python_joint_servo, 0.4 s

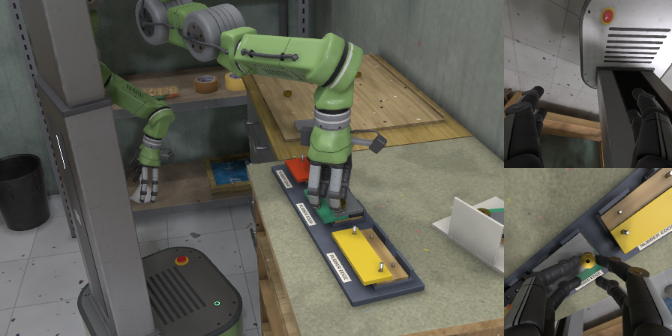R joints 81 -8 85 21 138 122 -160, 148 -650 925, 0 0 -100, -80 -60 0, 22, tips 18 -19 147, 18 19 146, -18 19 146, -18 -19 146. L joints -6 -25 -1 72 158 84 -110, 59 189 552, -42 0 -91, 0 -100 0, 126, tips 18 74 147, 18 -74 147, -18 -74 147, -18 74 147. Torso joints 750. Base. Camera -379 -1274 1465, 44 74 -50, 84 -53 -5
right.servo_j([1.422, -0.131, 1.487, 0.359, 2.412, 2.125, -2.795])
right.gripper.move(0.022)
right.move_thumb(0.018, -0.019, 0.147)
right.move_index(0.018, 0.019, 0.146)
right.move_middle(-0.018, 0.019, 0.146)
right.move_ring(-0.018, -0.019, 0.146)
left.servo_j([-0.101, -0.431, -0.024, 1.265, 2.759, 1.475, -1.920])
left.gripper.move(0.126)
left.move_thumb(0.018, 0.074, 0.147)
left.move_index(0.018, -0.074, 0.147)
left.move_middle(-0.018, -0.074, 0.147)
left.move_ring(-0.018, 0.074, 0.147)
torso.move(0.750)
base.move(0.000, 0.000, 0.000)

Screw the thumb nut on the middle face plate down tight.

right.servo_j([1.410, -0.142, 1.455, 0.422, 2.395, 2.156, -2.505])
right.gripper.move(0.023)
right.move_index(0.018, 0.020, 0.147)
right.move_middle(-0.018, 0.013, 0.146)
right.move_ring(-0.018, -0.013, 0.146)
